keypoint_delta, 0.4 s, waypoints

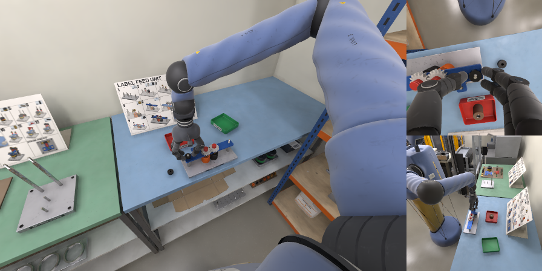R -68 567 468, 0 100 0, -98 0 -21, 29, tips 0 -26 177, 15 25 178, -15 26 177. Base. Camera 673, 0 70 72, 100 0 0

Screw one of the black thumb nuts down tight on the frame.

R499500502482500533519499464t500498500i500502500m500502501 B500500500
